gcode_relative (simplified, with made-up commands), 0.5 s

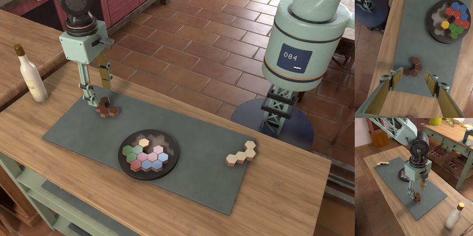R 781 -521 98, 0 2 -100, 99 14 0, 79. Camera 1307 82 787, -59 -33 -74, -49 87 0

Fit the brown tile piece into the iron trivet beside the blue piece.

G91 G1 X-7.3 Y-20.4 Z-18.5 A-0.3 B-0.1 C0.9 S79.0
